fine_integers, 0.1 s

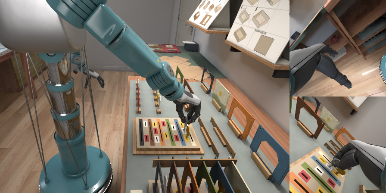R 495 -417 926, 10 4 -99, 100 -1 10, 0, tips 15 38 125, 21 55 125, 4 52 125. L 144 310 718, -1 0 -100, -100 0 1, 96, tips 15 12 123, 21 -106 124, 4 -106 125. Base. Camera 211 -911 1317, 21 85 -49, 98 -21 5
49514,-41716,92629,22001,21853,1534,21,1531,3823,12466,2091,5468,12533,361,5221,12545,14443,30969,71759,22145,-22167,-126,9600,1522,1198,12310,2118,-10567,12424,410,-10621,12529,0,0,0

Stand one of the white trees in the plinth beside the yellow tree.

49503,-41700,92620,21993,21849,1521,330,1531,3744,12449,2091,5722,12529,362,5474,12540,14443,30973,71756,22146,-22167,-126,9600,1522,1198,12310,2118,-10567,12424,410,-10621,12529,0,-10,2
